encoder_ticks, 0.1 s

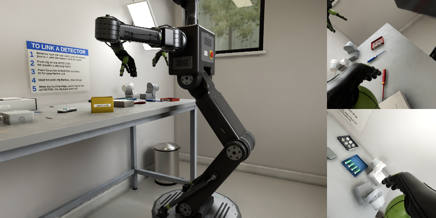R joints 85 82 -57 116 87 -81 23, 428 -355 1121, 0 0 -100, 98 19 0, 96, tips 15 -12 123, 21 106 124, 4 107 125, -13 107 121, -28 104 102. L joints 91 72 -82 127 118 -68 -38, 324 183 1031, -1 1 -100, 1 100 1, 96, tips 15 12 123, 21 -106 124, 4 -106 125, -12 -107 121, -28 -104 102. Torso joints 427. Base. Camera -474 1201 988, 49 -86 -12, -87 -49 -1
3010,2978,1396,3367,3033,1129,2313,96,15,-12,123,21,106,124,4,107,125,-13,107,121,-28,104,102,3082,2862,1117,3489,3388,1278,1613,96,15,12,123,21,-106,124,4,-106,125,-12,-107,121,-28,-104,102,427,0,0,2048

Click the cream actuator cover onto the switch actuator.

done
